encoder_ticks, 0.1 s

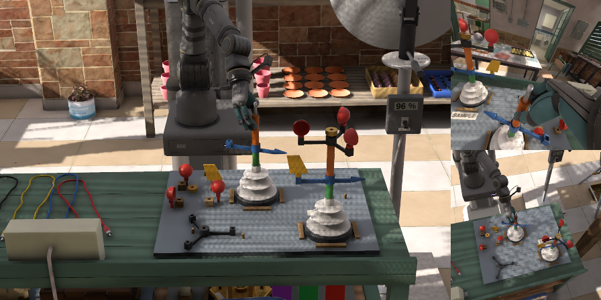R joints -5 5 19 103 -26 30 76, 530 190 1089, 20 43 -88, 91 -42 0, 11, tips 13 25 105, 17 49 106, 3 49 105. Torso joints 532. Base. Camera 2282 200 1891, -89 -4 -45, -3 100 -3
1989,2102,2264,3224,1747,2391,2913,11,13,25,105,17,49,106,3,49,105,532,0,0,2048

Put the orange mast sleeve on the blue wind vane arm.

1990,2101,2264,3223,1749,2393,2911,11,13,24,105,17,50,106,3,50,105,531,0,0,2048
